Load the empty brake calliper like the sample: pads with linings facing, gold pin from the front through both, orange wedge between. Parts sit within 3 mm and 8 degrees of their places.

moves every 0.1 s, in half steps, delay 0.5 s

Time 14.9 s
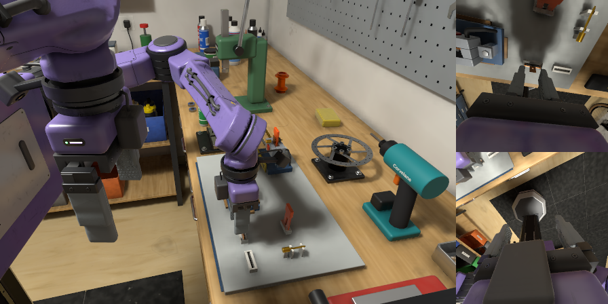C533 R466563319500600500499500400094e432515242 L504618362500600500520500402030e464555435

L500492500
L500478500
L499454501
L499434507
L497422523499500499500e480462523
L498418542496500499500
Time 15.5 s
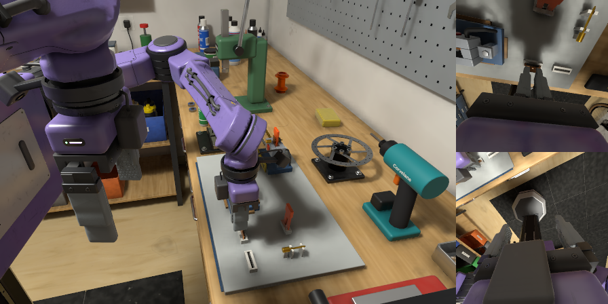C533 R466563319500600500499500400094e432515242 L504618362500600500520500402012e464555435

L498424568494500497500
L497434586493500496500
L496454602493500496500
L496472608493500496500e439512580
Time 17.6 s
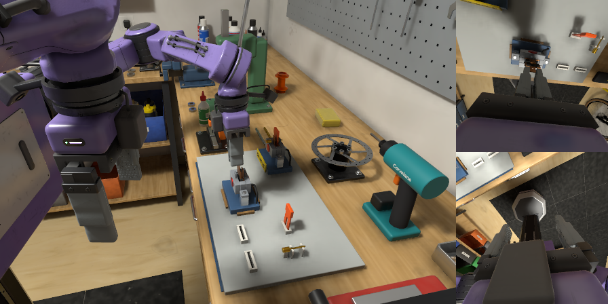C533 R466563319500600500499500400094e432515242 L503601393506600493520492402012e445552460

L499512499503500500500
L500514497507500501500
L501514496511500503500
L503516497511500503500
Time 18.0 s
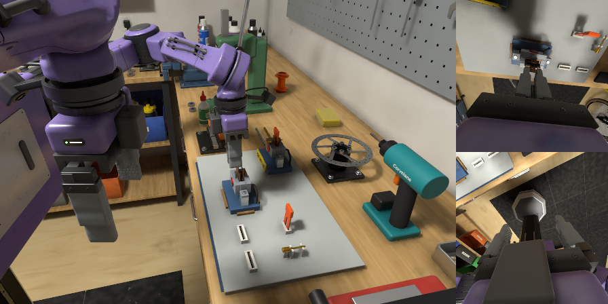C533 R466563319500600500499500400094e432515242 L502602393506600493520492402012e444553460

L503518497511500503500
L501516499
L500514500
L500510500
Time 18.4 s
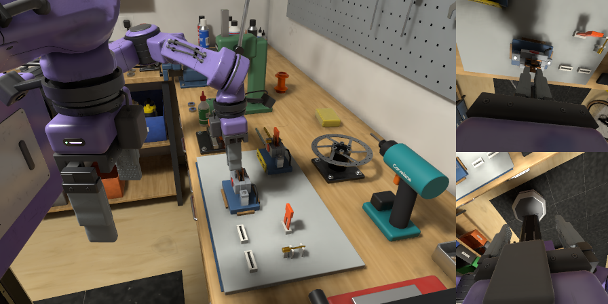C533 R466563319500600500499500400094e432515242 L502604393506600496520495402012e445553459

hold
hold
hold
L500504500500500500512
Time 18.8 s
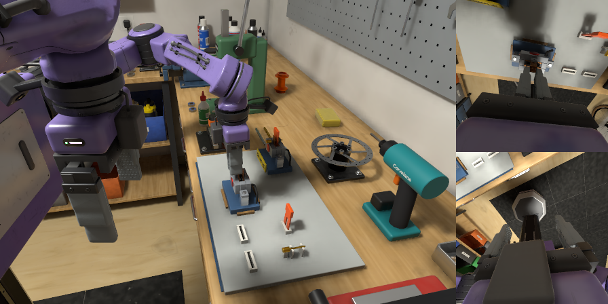C533 R466563319500600500499500400094e432515242 L503606393504600501520500402012e448552457

hold
hold
hold
L499496499
L499486499
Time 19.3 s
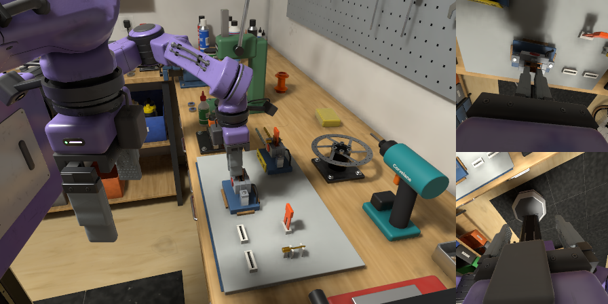C533 R466563319500600500499500400094e432515242 L503607393504600501520500402017e448552457

L504476490
L512470473e518486479
L525474449500500503503
L539486423499500504500
L548498405499500504500
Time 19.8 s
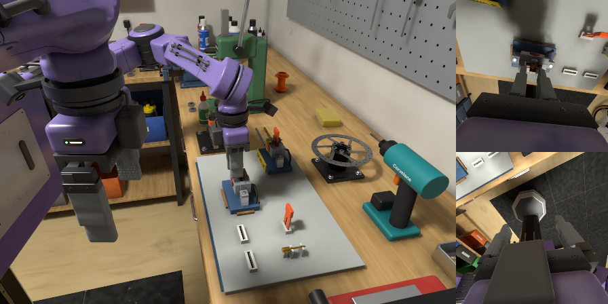C533 R466563319500600500499500400094e432515242 L503606393504600501520500402024e448552457

L551506396499498504500
L551514396499498504503e558500400
L548524399e551512402
L544538406
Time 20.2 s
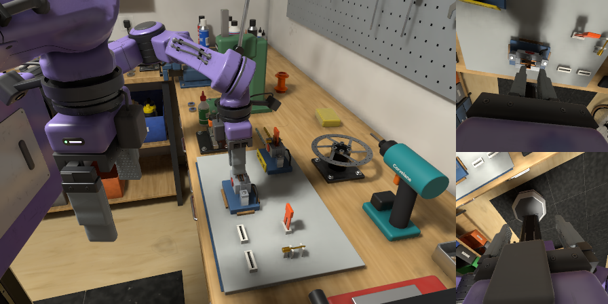C533 R466563319500600500499500400094e432515242 L505602387504600501520500402027e453549451

L541554415
L539562423
L535564433
L528556446
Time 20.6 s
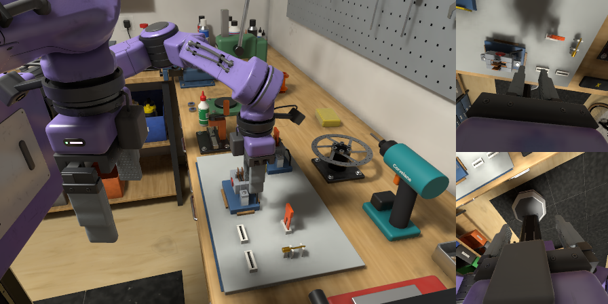C533 R466563319500600500499500400094e432515242 L515603368500600501520501402030e463549434

L521544462
L514528477
hold
hold
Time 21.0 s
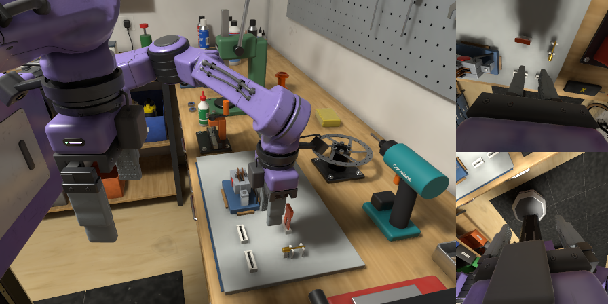C533 R466563319500600500499500400094e432515242 L522612354499600501520501402030e469554419

hold
L499508501
L500514500
L500522500
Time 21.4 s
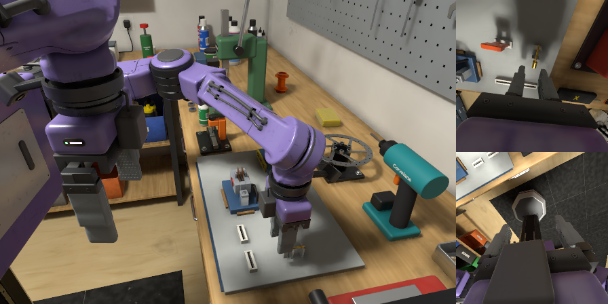C533 R466563319500600500499500400094e432515242 L524617349500600500521500402030e470557412

L500524500e500514503
L499524501
L497520500
L500512500
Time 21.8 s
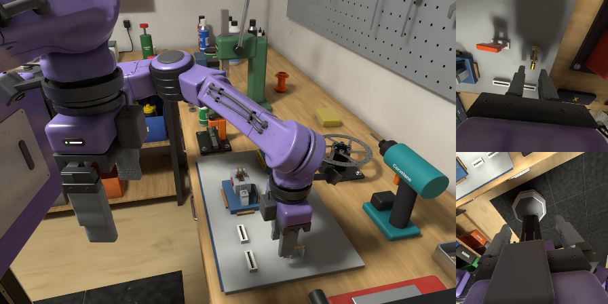C533 R466563319500600500499500400094e432515242 L524618349500600500521500402030e470558412

hold
hold
hold
L500502500500502500470
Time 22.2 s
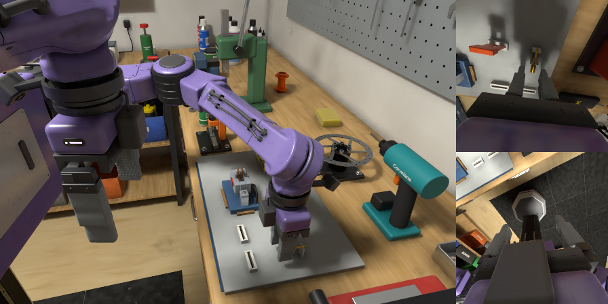C533 R466563319500600500499500400094e432515242 L524622349500600500521500402030e471560413

hold
hold
hold
hold
hold
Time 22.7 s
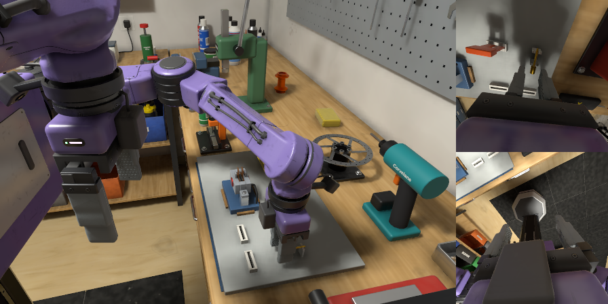C533 R466563319500600500499500400094e432515242 L525623349500600500521500402027e471560412

L500494500
L499480501
L497458503
L492440509
L475436526
L457444547
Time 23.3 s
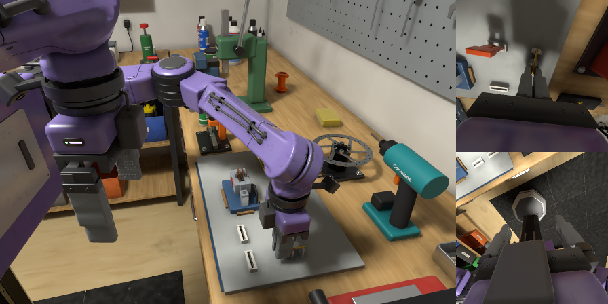C533 R466563319500600500499500400094e432515242 L525623349500600500520500402009e471560412

L440456567e473470594
L430466580
L425474583
L423480584
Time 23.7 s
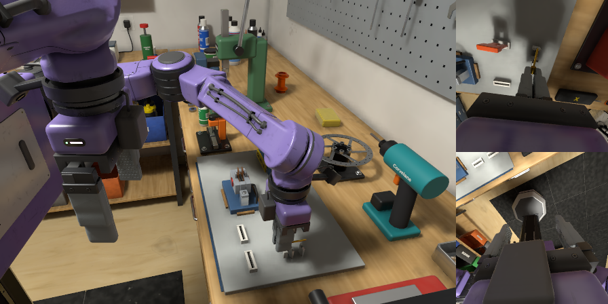C533 R466563319500600500499500400094e432515242 L523613350501600500520500402009e470555415

L422488583
L422494586
L422500586500500503500e436502591
L423504584
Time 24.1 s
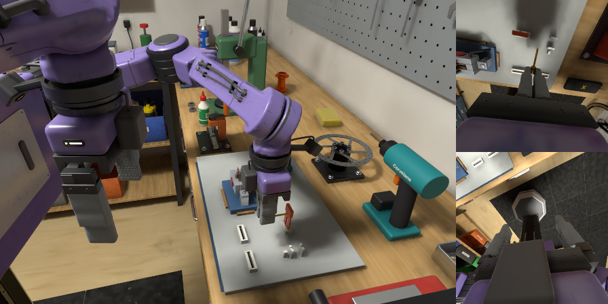C533 R466563319500600500499500400094e432515242 L514607360501600500520499402009e464550432

L432508576
L443510562
L464518543
L485526527
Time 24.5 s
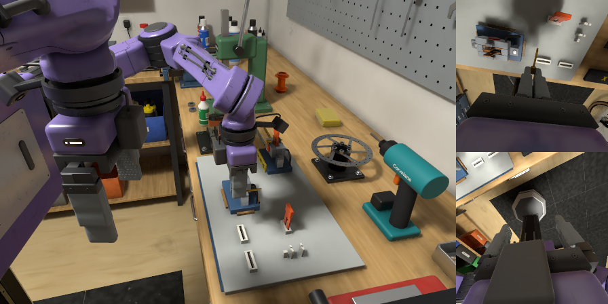C533 R466563319500600500499500400094e432515242 L501604375501600500520499402009e455549449

L500530514
L507528507
hold
L503510500
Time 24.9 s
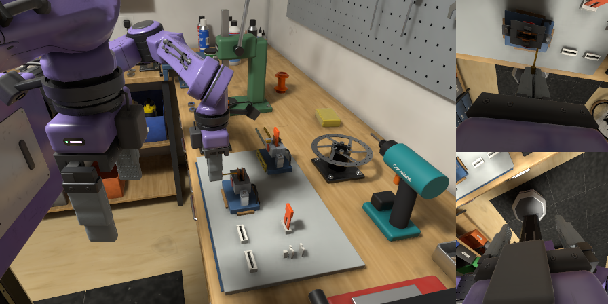C533 R466563319500600500499500400094e432515242 L489605387501600499520499402009e444551460

hold
hold
hold
L504502501
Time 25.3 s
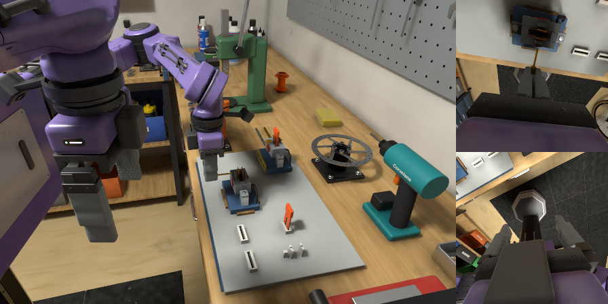C533 R466563319500600500499500400094e432515242 L489609390500600500520500402009e444553461

L509502503
L511502503
L514502503
L517502503
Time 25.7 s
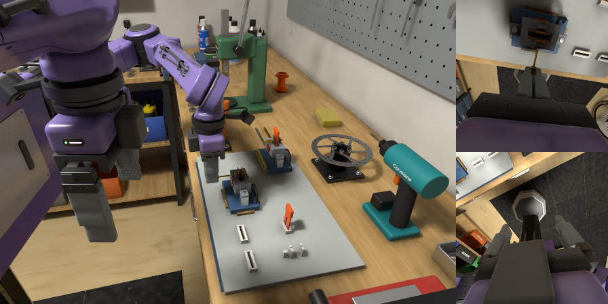C533 R466563319500600500499500400094e432515242 L489610390500600500520500402009e444553461

L518502504
L521502504
L523502505
L524502504e508506494
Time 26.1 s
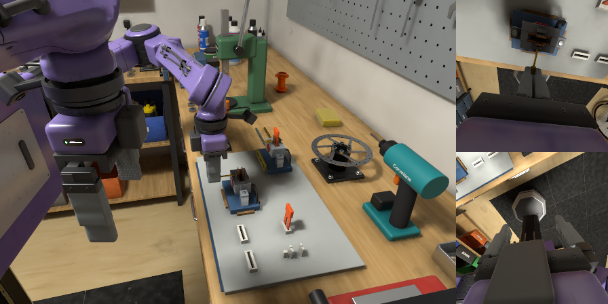C533 R466563319500600500499500400094e432515242 L491610390500600500520500402009e444553460

L523502505e507506496
L521502504
L516502504
hold
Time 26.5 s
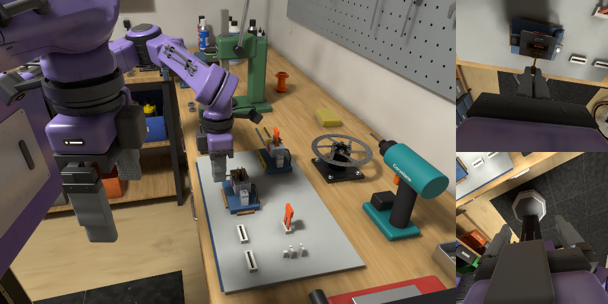C533 R466563319500600500499500400094e432515242 L494610391500600500520500402009e446553459

hold
hold
L500502500500498500512
hold
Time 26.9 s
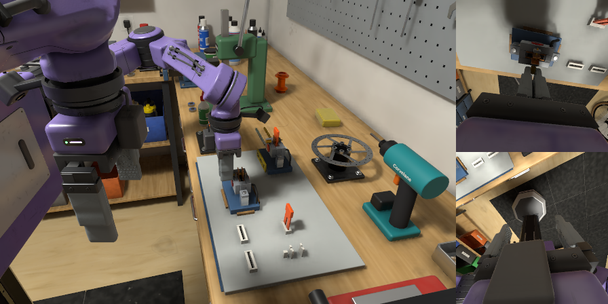C533 R466563319500600500499500400094e432515242 L498610392500600500520500402009e447554458

hold
hold
L500502500
L500492500
L501482499
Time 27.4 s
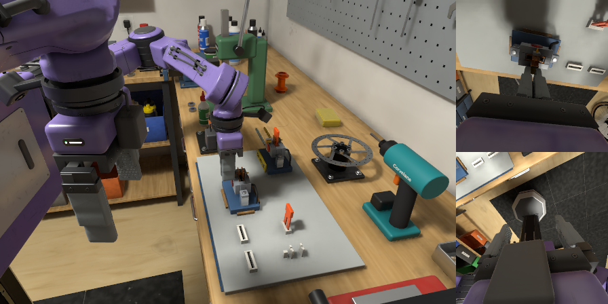C533 R466563319500600500499500400094e432515242 L498610392500600500520500402021e447554458

L504462496
L513452490500500500510
L536460471
L562480451500500500518
L580498435
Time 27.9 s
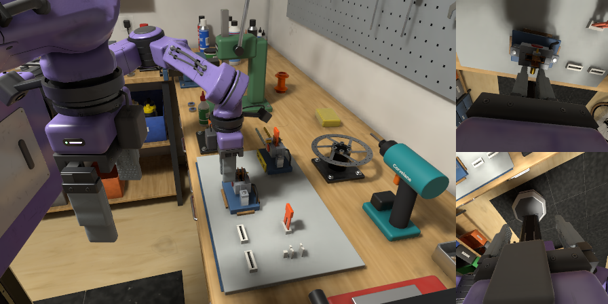C533 R466563319500600500499500400094e432515242 L499609392500600500521500402021e447553458

L587508428501500499504e565502413
L587518428
L583526432
L574534438
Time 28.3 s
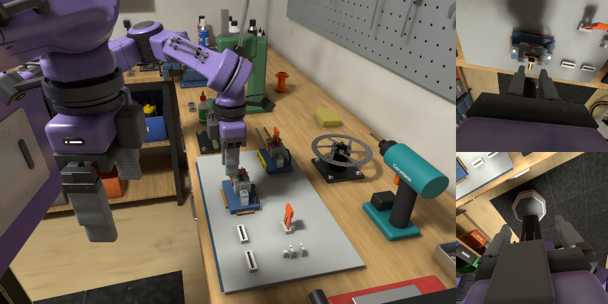C533 R466563319500600500499500400094e432515242 L502602389500600500521500402040e451549453

L566538447
L549536461
L534528474
L517516486
